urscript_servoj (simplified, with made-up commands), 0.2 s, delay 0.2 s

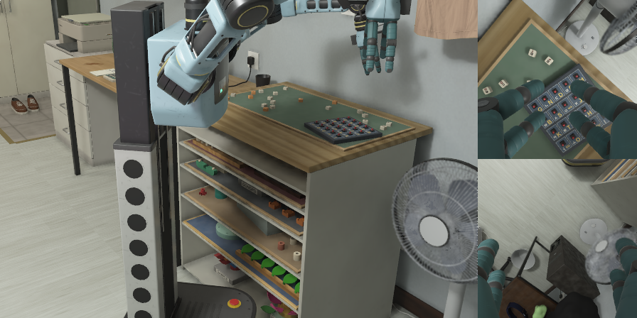R joints 146 31 -128 69 -47 104 118, 493 -240 397, 0 0 -100, 0 100 0, 112, tips 19 -66 131, 19 66 131, -19 66 131, -19 -66 131. L joints 129 66 -123 84 -78 79 -79, 548 423 226, 28 -3 -96, -6 -100 1, 25, tips 19 20 131, 19 -21 130, -19 -21 130, -19 21 130. Torso joints 644. Base. Camera 377 -1387 636, -14 91 -39, 99 15 1
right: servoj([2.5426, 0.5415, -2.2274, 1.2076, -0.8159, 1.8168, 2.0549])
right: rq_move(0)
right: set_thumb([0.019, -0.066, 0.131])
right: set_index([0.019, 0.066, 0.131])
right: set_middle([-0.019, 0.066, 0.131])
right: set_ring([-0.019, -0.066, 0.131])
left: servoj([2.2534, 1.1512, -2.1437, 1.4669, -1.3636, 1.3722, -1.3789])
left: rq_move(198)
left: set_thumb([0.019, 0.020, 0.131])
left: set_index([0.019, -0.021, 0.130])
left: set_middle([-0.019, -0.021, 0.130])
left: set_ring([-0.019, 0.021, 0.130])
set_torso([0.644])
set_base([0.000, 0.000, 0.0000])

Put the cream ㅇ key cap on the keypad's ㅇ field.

left: servoj([2.1805, 1.2572, -2.1526, 1.4208, -1.4120, 1.2528, -1.5246])
left: rq_move(194)
left: set_thumb([0.019, 0.021, 0.131])
left: set_index([0.019, -0.022, 0.131])
left: set_middle([-0.019, -0.022, 0.131])
left: set_ring([-0.019, 0.022, 0.131])
set_base([0.000, 0.000, 0.0001])
